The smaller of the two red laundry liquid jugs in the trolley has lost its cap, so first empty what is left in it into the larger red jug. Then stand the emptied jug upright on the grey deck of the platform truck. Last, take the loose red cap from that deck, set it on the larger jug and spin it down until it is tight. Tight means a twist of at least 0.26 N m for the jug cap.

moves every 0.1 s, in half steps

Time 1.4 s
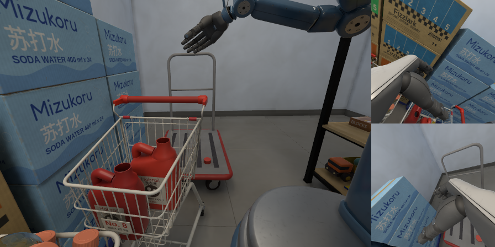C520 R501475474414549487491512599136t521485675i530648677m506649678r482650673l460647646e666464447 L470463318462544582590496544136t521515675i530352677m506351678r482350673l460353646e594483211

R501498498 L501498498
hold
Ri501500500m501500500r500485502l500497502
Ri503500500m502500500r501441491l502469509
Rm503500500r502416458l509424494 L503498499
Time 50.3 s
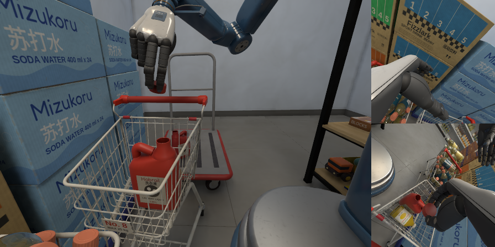C520 R478513374478597511500511401039t521536676i534597678m508595677r485561579l469559572e562475478 L459461291462544582590496544136t521515675i530352677m506351678r482350673l460353646e588473185

R481546413494466478500e415532419
R483550421494466478500e424526419
R486550436491470479500
R489548452492474482500
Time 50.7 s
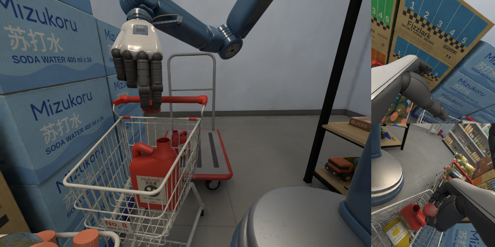C520 R476523358492600504525506403039t521536676i534597678m508595677r485561579l469559572e546480462 L459461291462544582590496544136t521515675i530352677m506351678r482350673l460353646e588473185

R494540471493478484500
R497530482494482487500
R500520493496488491500
R499512497496492495500
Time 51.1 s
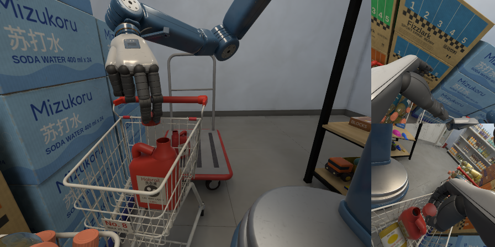C520 R475529354500600501536501407039t521536676i534597678m508595677r485561579l469559572e540482455 L459461291463544582590496544136t521515675i530352677m506351678r482350673l460353646e588473185

R500506500
R501502503
hold
hold
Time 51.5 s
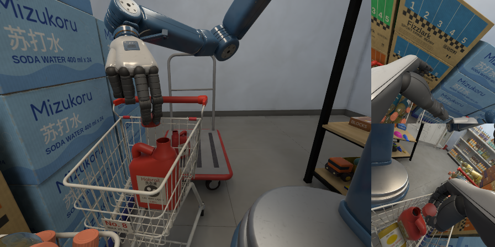C520 R475530354500600499537499407039t521536676i534597678m508595677r485561579l469559572e540482454 L459461291463544582590496544136t521515675i530352677m506351678r482350673l460353646e588473185

hold
hold
hold
hold
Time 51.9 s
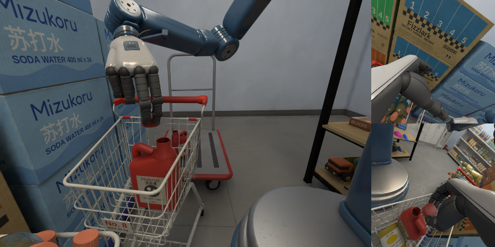C520 R475530354500600500537500407039t521536676i534597678m508595677r485561579l469559572e540482454 L459461291463544582590496543136t521515675i530352677m506351678r482350673l460353646e588473185

R502498504
hold
hold
hold
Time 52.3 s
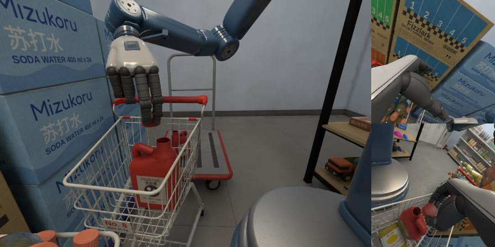C520 R475530355500600499537500407039t521536676i534597678m508595677r485561579l469559572e540482455 L459461291463544582590496543136t521515675i530352677m506351678r482350673l460353646e588473185

R502498501500494500500
R503498502500488500500
R506500501500480500500
R508504502500476500500
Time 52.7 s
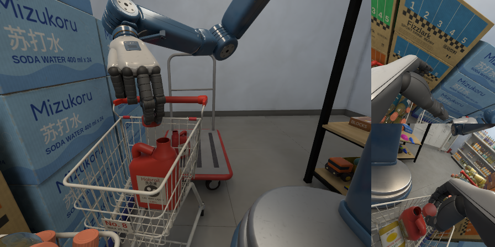C520 R476530355500600499546500411039t521536676i534597678m508595677r485561579l469559572e539481454 L459461291463544582590496544136t521515675i530352677m506351678r482350673l460353646e588473185

R508506502500472500500
R509508505501468498500
R513508505501466498500t505534489i496478493m501486495
R516512505501468498500
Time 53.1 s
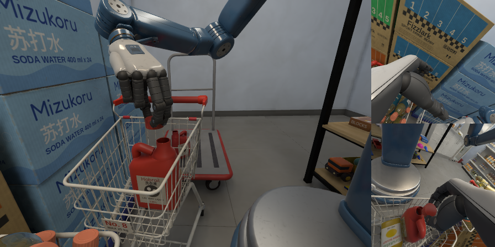C520 R478532356500600500565500424039t521536676i534597678m509595677r485561579l469559572e534480451 L459461291463544582590496544136t521515675i530352677m506351678r482350673l460353646e588473185

R518518506500474500500
R519526507500482500500
R518534508500490500500
R514536508
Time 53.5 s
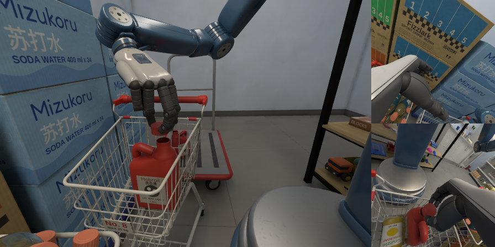C520 R481538357500600500573500432039t522535676i533597678m509595677r485561579l469559572e534480451 L459461291463544582590496543136t521515675i530352677m506351678r482350673l460353646e588473185

R509530505
R503520502
hold
R502502501
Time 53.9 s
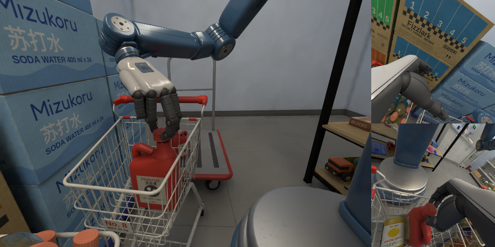C520 R482542357500600500573500432039t522535676i533597678m509595677r485561579l469559572e535481450 L459461291463544582590496544136t521515675i530352677m506351678r482350673l460353646e588473185

hold
hold
R502500501
R502506501
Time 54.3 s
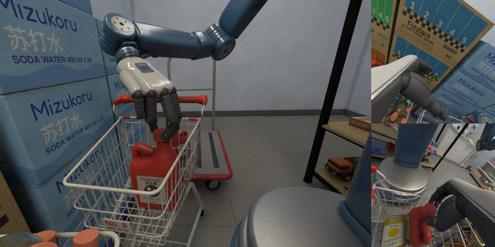C520 R482542357500600500573500432039t522535676i533597678m509595677r485561579l469559572e535481450 L459461291463544582590496543136t521515675i530352677m506351678r482350673l460353646e588473185

R502510501
R501510503
R501510503
R501510503
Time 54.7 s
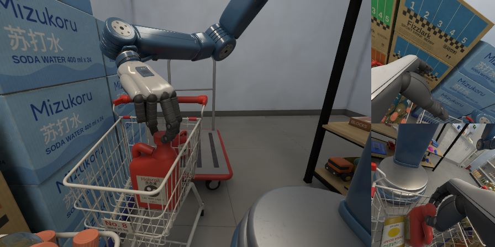C520 R482545357500600500573500432039t522535676i533597678m509595677r485561579l469559572e535482450 L459461291463544582590496543136t521515675i530352677m506351678r482350673l460353646e588473185

R502512501
R502510501502500501500t503534490i497479494
R501512503
R501510503
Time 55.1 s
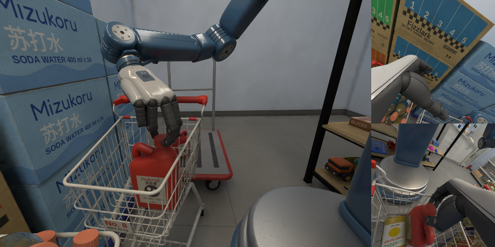C520 R482548357500600501573500432039t522535676i533597678m509595677r485561579l469559572e536482449 L459461291463544582590496544136t521515675i530352677m506351678r482350673l460353646e588473185

R501510503
R499506502
R501498503
hold
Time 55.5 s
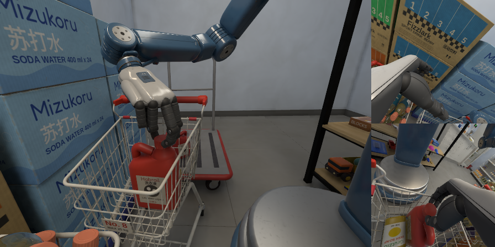C520 R482548357500600501573501432039t522535676i533597678m509595677r485561579l469559572e536482449 L459461291463544582590496543136t521515675i530352677m506351678r482350673l460353646e588473185

hold
hold
hold
hold
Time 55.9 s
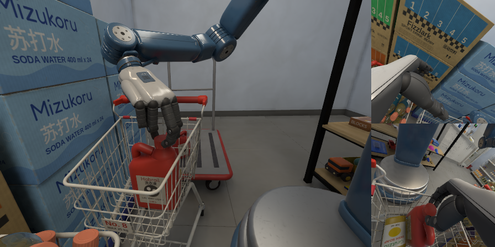C520 R482548357500600501573501432039t522535676i533597678m509595677r485561579l469559572e536482449 L459461291463544582590496543136t521515675i530352677m506351678r482350673l460353646e588473185

R499500502500512500500
R499502502500534500500
R501506503499554502500
R500506504499564502500
